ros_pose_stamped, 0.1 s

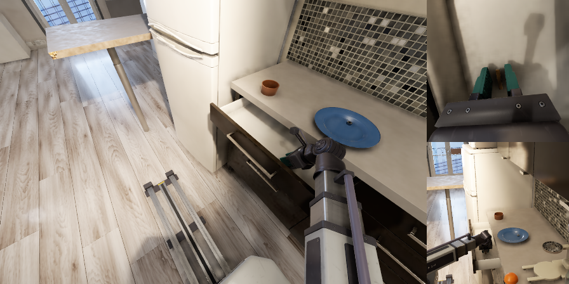R 474 373 780, 0 50 -87, 100 0 0, 27. Base. Camera -1 233 1346, 37 53 -76, 82 -57 0
pose: {position: {x: 0.4737, y: 0.3728, z: 0.7804}, orientation: {x: -0.682, y: -0.684, z: -0.184, w: 0.182}}
gripper: {position: 0.0271}
base: {forward: 0.0000, left: 0.0000, turn_left: 0.000}

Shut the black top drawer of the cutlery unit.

idle: true
